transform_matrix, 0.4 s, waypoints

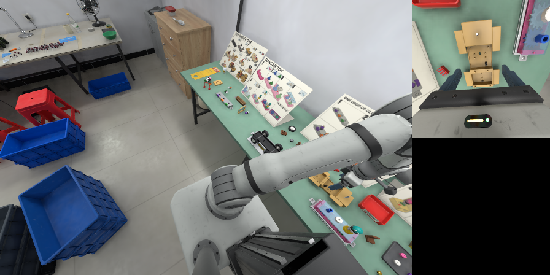R -105 -547 79, 0 -1 -100, -15 99 -1, 95. Base. Camera -12 120 757, 51 -24 -83, -42 -91 0
matrix: -0.988 -0.153 0.000 -0.105 -0.153 0.988 -0.008 -0.547 0.001 -0.008 -1.000 0.079; gripper: 0.095
base: 0.000 0.000 0.000

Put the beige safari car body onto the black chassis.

matrix: -0.988 -0.154 -0.001 -0.103 -0.154 0.988 -0.010 -0.549 0.003 -0.010 -1.000 0.015
